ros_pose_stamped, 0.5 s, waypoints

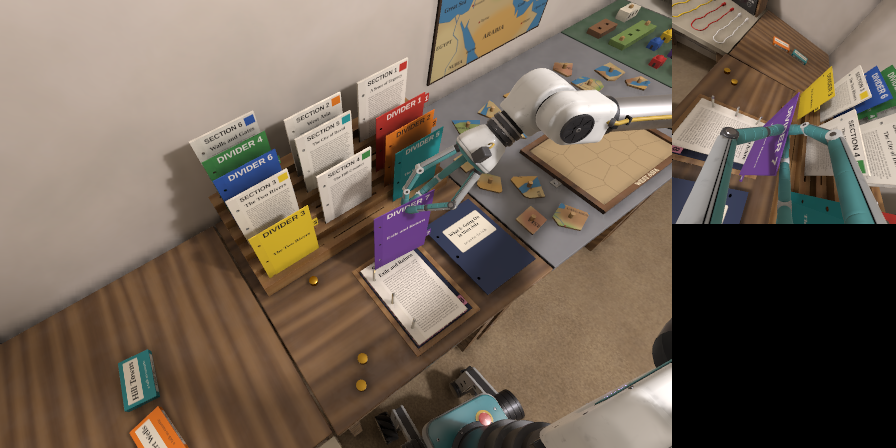R 481 16 987, 6 77 -63, 99 0 10, 0, tips 0 -5 199, 3 4 199, -5 4 199. Base. Camera 125 276 1607, 52 -15 -84, -41 -91 -9
pose: {position: {x: 0.4813, y: 0.0155, z: 0.9871}, orientation: {x: -0.622, y: -0.656, z: -0.333, w: 0.268}}
gripper: {position: 0.0000}
thumb: {thumb_x: 0.0000, thumb_y: -0.0052, thumb_z: 0.1987}
index: {index_x: 0.0031, index_y: 0.0042, index_z: 0.1991}
middle: {middle_x: -0.0047, middle_y: 0.0040, middle_z: 0.1986}
base: {forward: 0.0000, left: 0.0000, turn_left: 0.000}

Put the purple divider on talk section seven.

pose: {position: {x: 0.4807, y: 0.0157, z: 0.9775}, orientation: {x: -0.622, y: -0.656, z: -0.332, w: 0.269}}
gripper: {position: 0.0045}
thumb: {thumb_x: 0.0000, thumb_y: -0.0079, thumb_z: 0.1991}
index: {index_x: 0.0051, index_y: 0.0059, index_z: 0.1994}
middle: {middle_x: -0.0067, middle_y: 0.0057, middle_z: 0.1988}
base: {forward: -0.0001, left: 0.0000, turn_left: 0.000}
